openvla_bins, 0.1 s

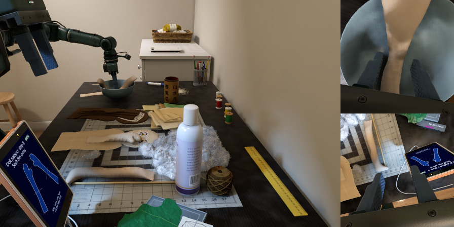R -235 -90 485, 25 89 37, 2 38 -92, 42. L -277 -143 1318, 8 91 40, 22 37 -90, 44. Camera 450, 1 -92 -39

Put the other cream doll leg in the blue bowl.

128 128 128 128 128 128 97 129 114 121 128 128 128 95
